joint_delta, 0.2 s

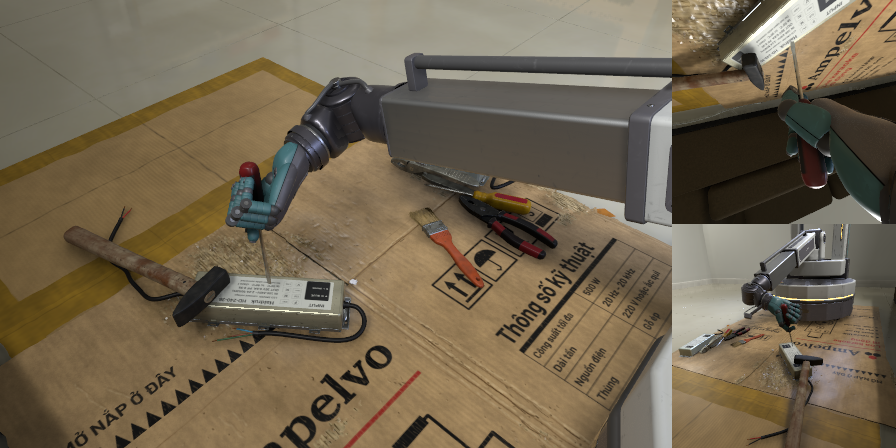R joints 3 71 259 -107 84 -58, 794 182 214, 50 86 12, -59 44 -68, 0, tips 40 90 59, 22 29 75, 5 29 74, -8 26 68, -21 28 64. Torso joints 10. Camera 325 434 655, 51 -53 -68, -72 -69 0

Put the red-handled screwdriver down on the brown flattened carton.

R519501514488534435500t498501499i498502498m501500500r500500500l500500500
